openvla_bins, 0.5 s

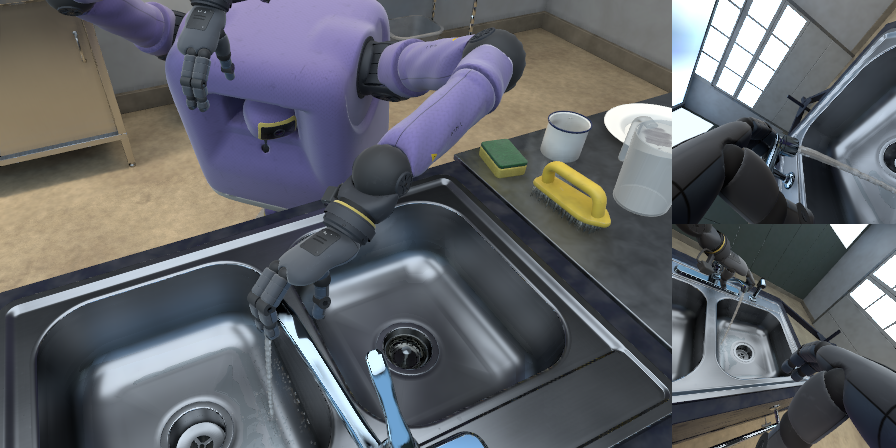R -195 -220 834, 0 74 67, -34 63 -70, 83, tips 17 -11 104, 26 92 107, 7 92 107. L -51 112 631, -12 94 32, 76 -12 63, 60, tips 17 -2 106, 26 -78 107, 7 -78 107. Camera 1027, 0 -75 -67

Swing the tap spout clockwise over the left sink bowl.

129 128 128 128 128 128 255 128 128 128 128 128 128 128 128 128 213 108 153 130 178 173 184 128 128 128 128 128 128 128 128 128
